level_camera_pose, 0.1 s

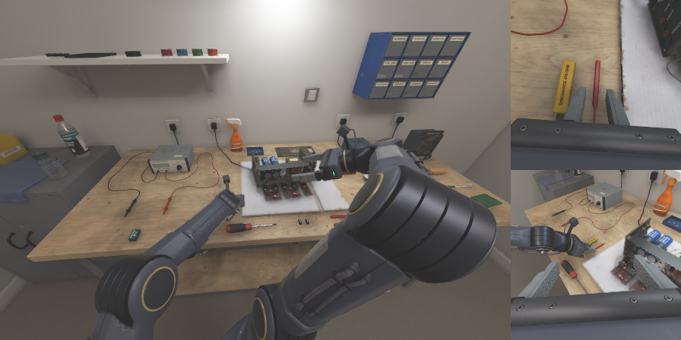R 150 337 465, -78 47 40, 47 3 88, 110. L -105 588 557, -6 71 70, 100 0 8, 29. Camera 615, 0 60 80, 100 0 0
R538584366422547540547503588110 L474647389494571570600500508029

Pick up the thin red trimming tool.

R538584366421547540547503588110 L474648389
